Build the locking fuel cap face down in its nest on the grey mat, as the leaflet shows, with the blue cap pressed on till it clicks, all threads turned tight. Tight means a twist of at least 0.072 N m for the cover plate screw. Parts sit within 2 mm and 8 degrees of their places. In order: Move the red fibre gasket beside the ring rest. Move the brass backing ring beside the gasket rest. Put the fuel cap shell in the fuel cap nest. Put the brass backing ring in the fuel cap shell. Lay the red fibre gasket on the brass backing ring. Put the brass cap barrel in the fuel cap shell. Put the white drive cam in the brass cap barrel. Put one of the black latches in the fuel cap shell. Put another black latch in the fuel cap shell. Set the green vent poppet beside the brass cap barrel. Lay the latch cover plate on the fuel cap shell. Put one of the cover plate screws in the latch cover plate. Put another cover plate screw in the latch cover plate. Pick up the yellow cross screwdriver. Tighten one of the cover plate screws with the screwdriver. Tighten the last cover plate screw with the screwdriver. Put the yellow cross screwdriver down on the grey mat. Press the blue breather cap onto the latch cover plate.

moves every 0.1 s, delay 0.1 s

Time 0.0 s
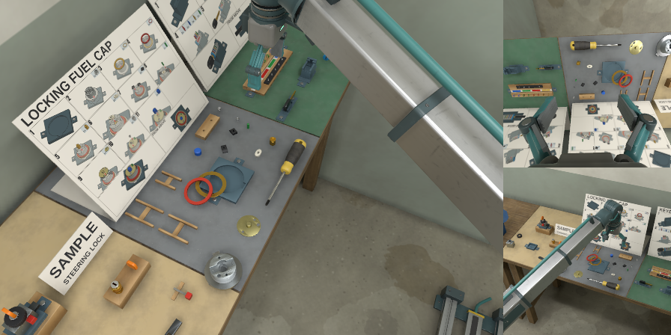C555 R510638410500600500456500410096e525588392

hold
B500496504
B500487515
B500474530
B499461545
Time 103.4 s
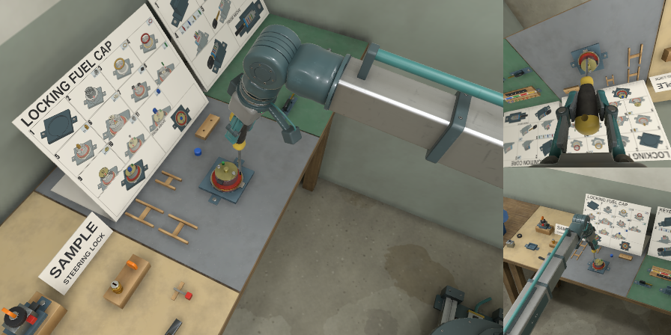C555 R497651383475595518442500419032e534599362

R494500507500423501500
R493500507500423501500
R494499507500429501500
R495499505500439501500
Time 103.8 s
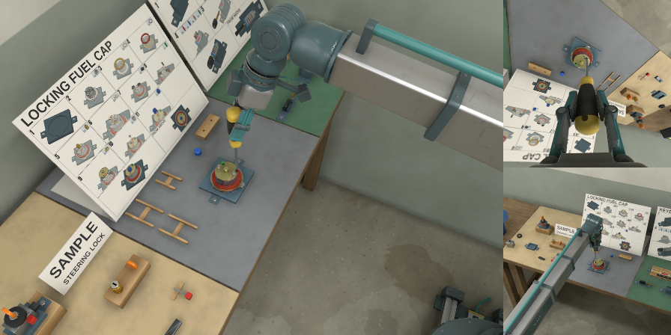C555 R495651385469595494519500402032e534599376

R496500504500454501500
R497501502500469500500
R499503502500482500500
R500503501
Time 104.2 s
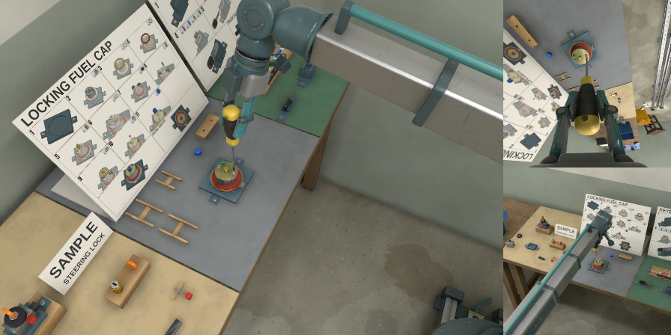C555 R493651386476595478569500428032e528599386

hold
R500501500
hold
hold
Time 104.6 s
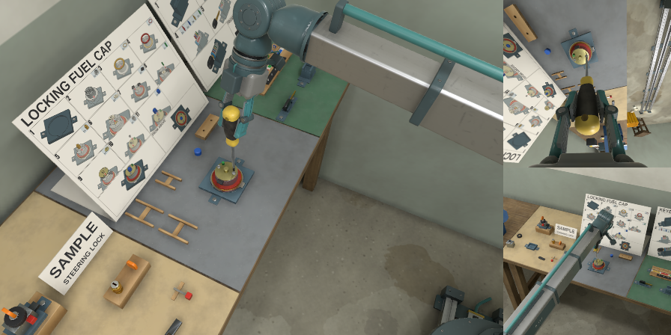C555 R493652387478595476574500433032e527600387

hold
R500501500501500500500
R499503499
R499506499
R500508499501504500500
R500507499500523499500
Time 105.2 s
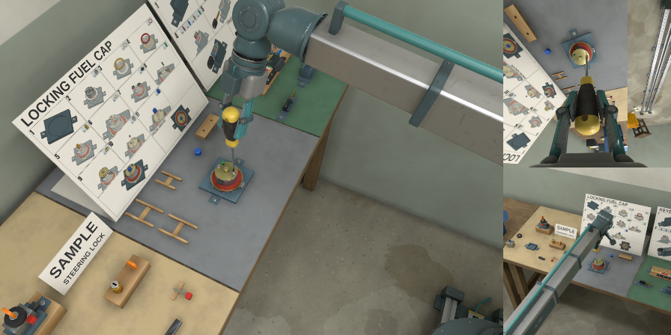C555 R493653386478595477574501433032e527601386

R501504499500546499500
R500503499500564500500
R501502499501574500500
R500502499500576500500
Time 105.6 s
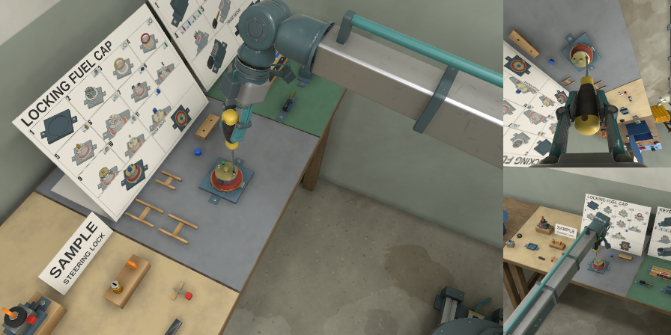C555 R493654386472595486545500411032e530602381

R500502499500577500500
R499502500500576500500
R499502500500576500500
R499502500500576500500
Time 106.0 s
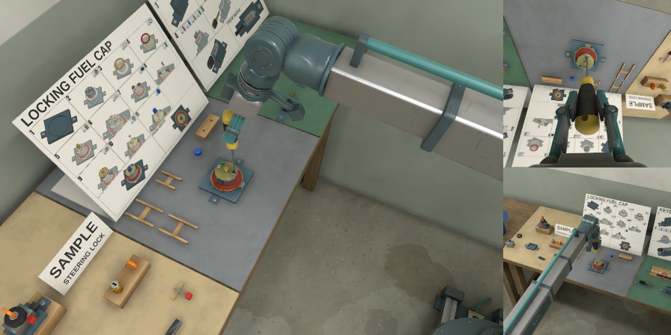C555 R493654386471595511467500406032e532602368

R499502500500577500500
R499502500500578500500
R499502500501579500500
R499502500501580500500
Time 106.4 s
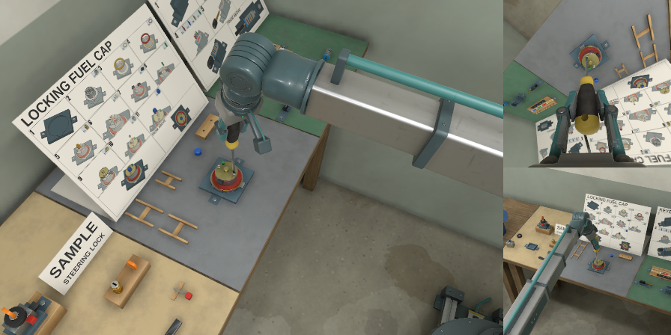C555 R493654385488595528409500460032e523602360

R499502501500580500500
R499502501500580499500
R499502501500580500500
R499502501500579499500
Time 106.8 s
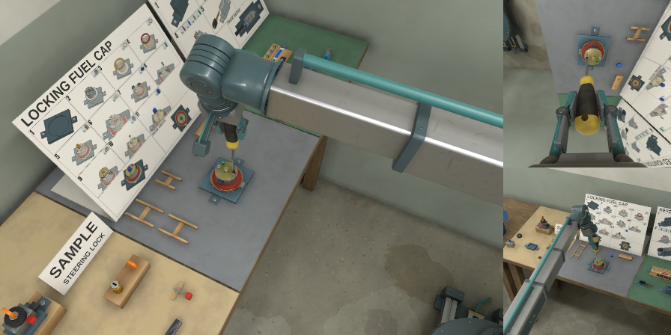C555 R493654386513595528409500542032e508602361

R499501501501578499500
R499498501500560499500
R500495501
R501494500500497500500
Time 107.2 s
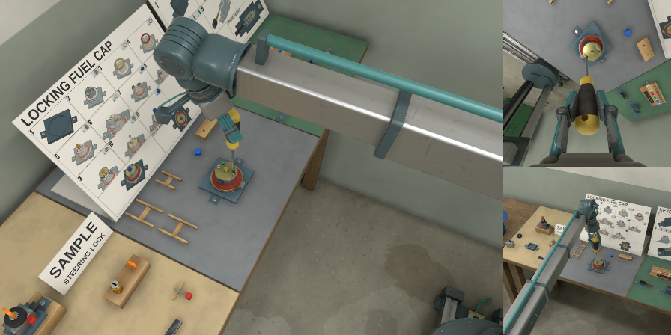C555 R492654386530595509468501595032e498602371

R501495499501462500500
R501497498501436500500
R501499499501423500500
R501499499500418500500
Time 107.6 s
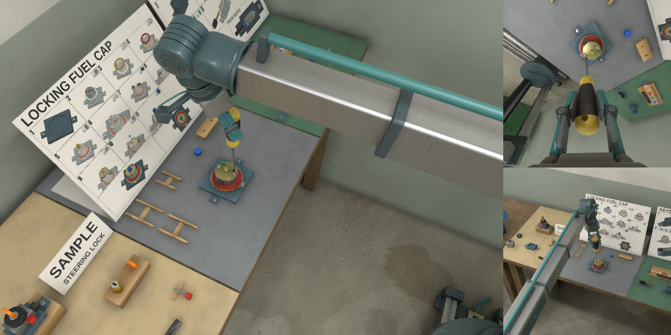C555 R492653386527595515450501586032e500601367

R501499499500417500500
R501499500501417500500
R501499500501417500500
R501499500501418500500
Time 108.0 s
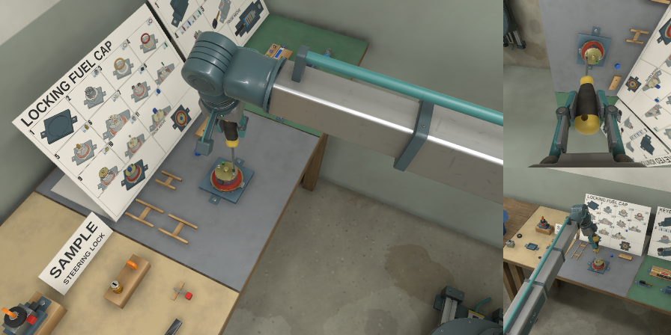C555 R493653386505595530401500516032e513601359

R501499500501420500500
R501499500501422500500
R501499501501423500500
R501499501501423500500
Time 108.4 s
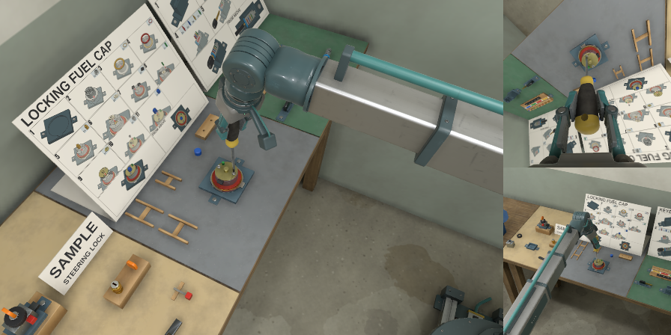C555 R493653386480595524424501435032e527601362

R501500501500424501500
R500500501500423501500
R500500501500422501500
R499499502500421501500
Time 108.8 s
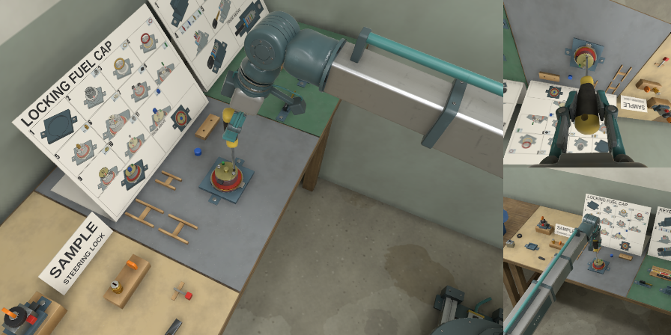C555 R493653386469595502495500400032e533601373

R499499501500419500500
R499499501500418500500
R499500501500417500500
R499500501499416500500
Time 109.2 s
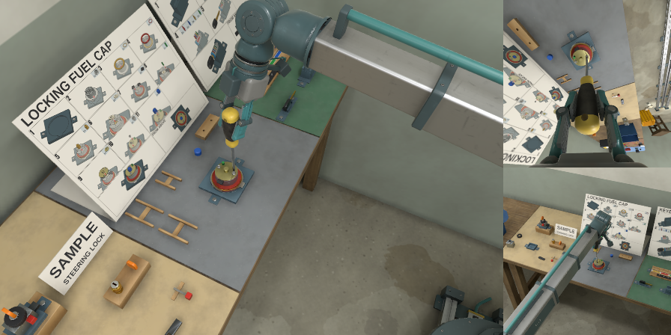C555 R493653386478595478572501431032e527601386

R499500500499416500500
R499499500499422500500
R500499500499444500500
R500499500499468500500
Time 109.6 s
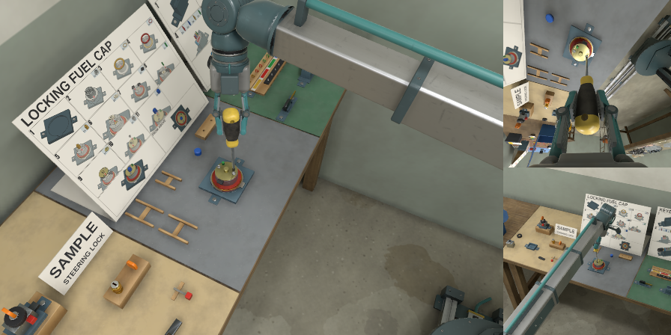C555 R493653386503595469599501512032e512601391

hold
hold
hold
hold
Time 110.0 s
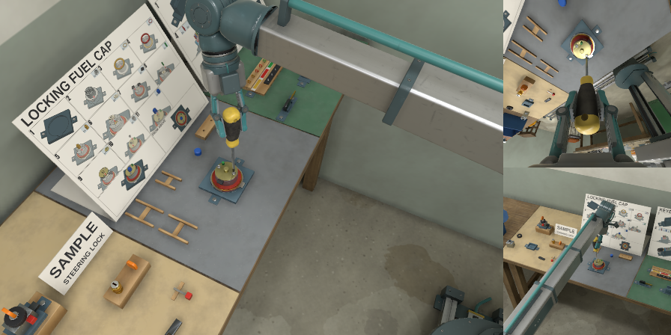C555 R493653386512595470592501539032e508600391

R500503500
R500507500501504500500
R500507500501525500500
R501505500500549500500
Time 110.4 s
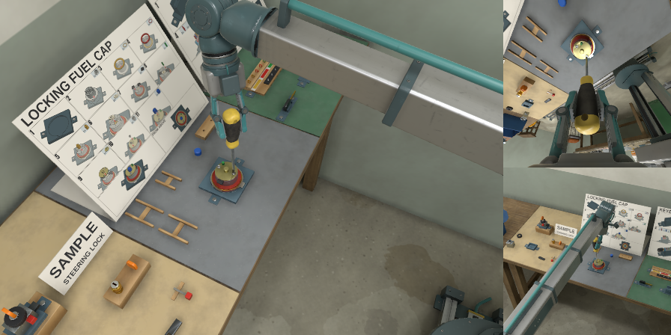C555 R493654386511595470593501537032e508601391

R501502500500569501500
R501502500500579501500
R501502500500582500500
R500502500500583500500
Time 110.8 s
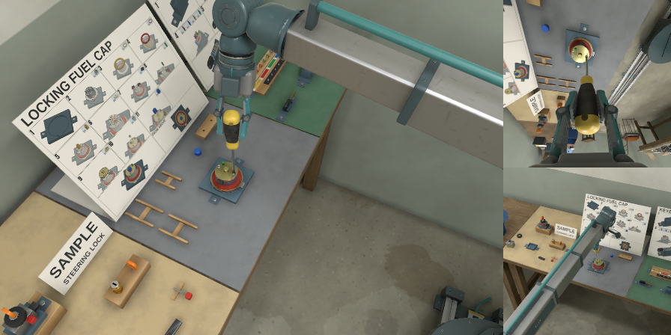C555 R493654386489595470595501469032e518602391

R500502500500583500500
R500502500500582500500
R500502500500580500500
R500502500500579500500
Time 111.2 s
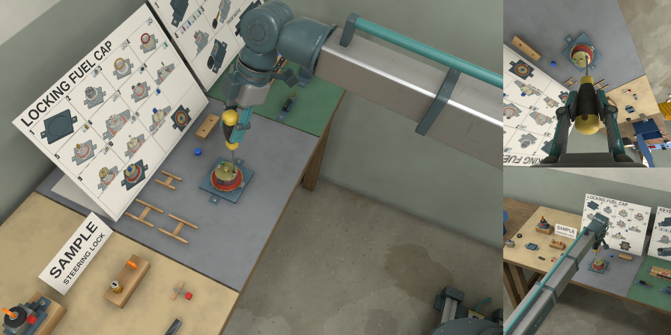C555 R493654386471595489537501407032e530602381

R500502500500578500500
R499502500500577500500
R499502500500577500500
R499502500500576500500
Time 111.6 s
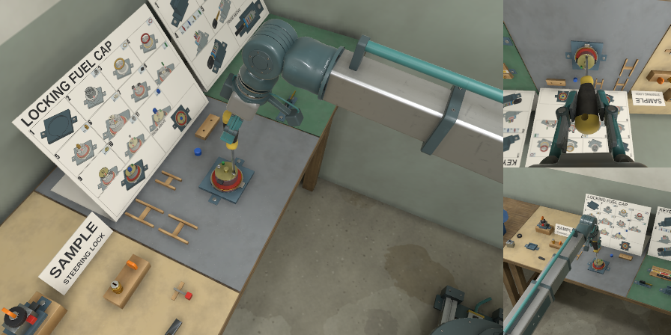C555 R493654386472595514457500410032e532602368

R499502500500577500500
R499502500501580500500
R499502501501582500500
R499502501501584500500
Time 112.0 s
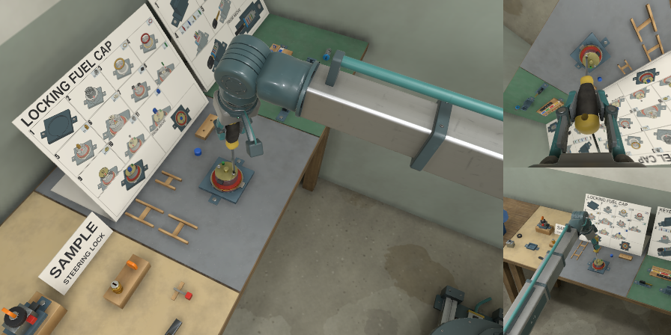C555 R493654386491595530404501471032e522602359

R499502501500584500500
R499502501500584500500
R500502501500584500500
R500502501501585499500
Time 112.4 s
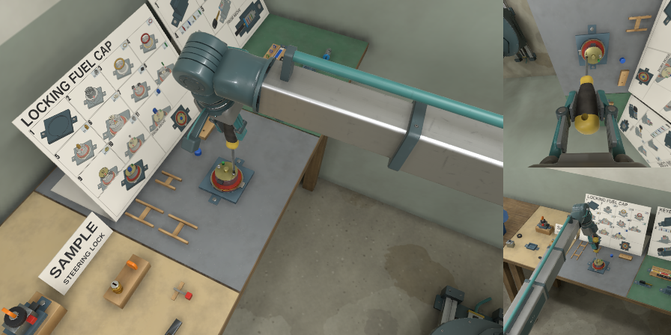C555 R493654386518595525417501556032e507602361

R500500501501575499500
R499497500501552499500
R500494500501519499500
R501494500500480500500
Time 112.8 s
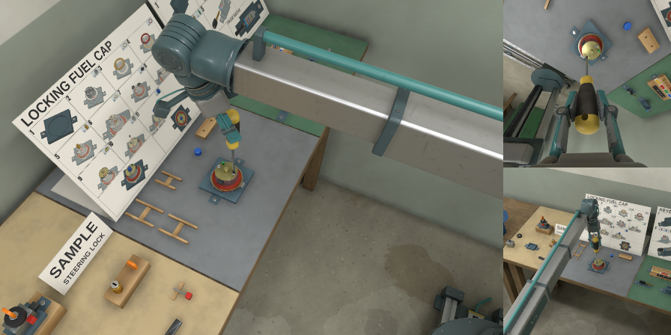C555 R492654386531595507476501597032e498602371

R501495499500448500500
R501498499500429500500
R500499499501420500500
R500499500501418500500
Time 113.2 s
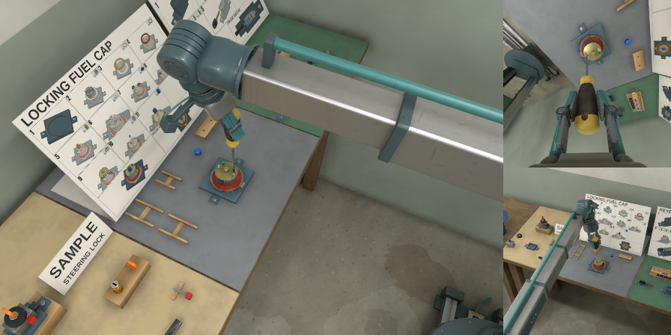C555 R493653386524595520433501574032e501601366

R500499500501416500500
R501500500501416500500
R501500500501417500500
R501499500501419500500
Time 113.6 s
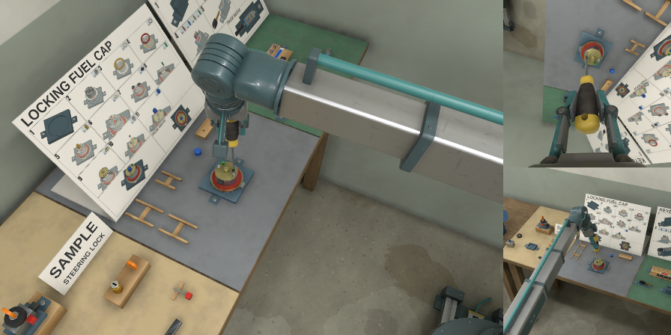C555 R493653386499595531400501494032e514601359

R501499500501422500500
R501499500501423500500
R501499500500424500500
R500499500500424501500
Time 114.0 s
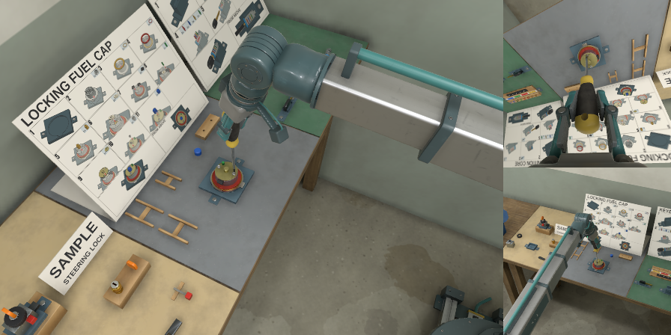C555 R493653386476595520438501421032e528601362

R500499501500423501500
R500499501500423501500
R500500501500422501500
R500500501500420500500
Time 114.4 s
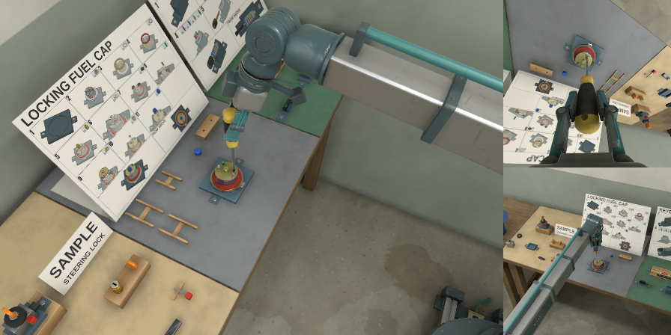C555 R493653386469595496515501401032e533601374

R500500501500418500500
R499499501500417500500
R499499500500416500500
R499499500499416500500
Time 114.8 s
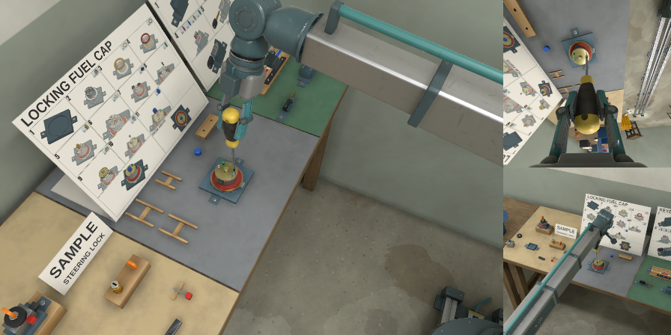C555 R493653386483595474585501448032e525601387

R500500500499416500500
R500500500499432500500
R500499500499456500500
R500499500
